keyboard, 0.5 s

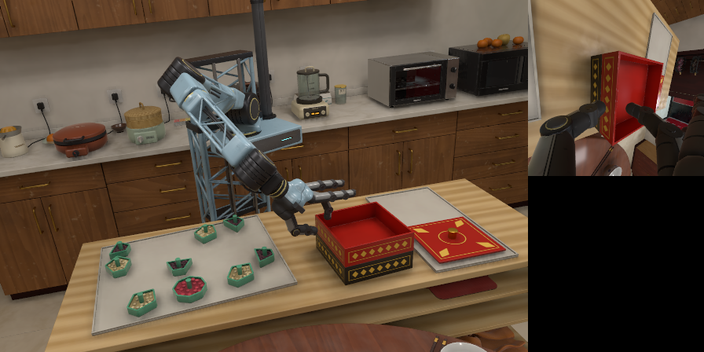R 102 627 1112, 58 76 30, 73 -65 22, 34, tips 0 -30 176, 30 124 158, 0 27 178, -30 123 159. Base. Camera 782, -3 39 92, 100 9 0

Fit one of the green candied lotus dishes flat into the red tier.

> a94 r7 s16 k8 q15 j11 x12 thumb 0 6 0 middle 0 -8 -1
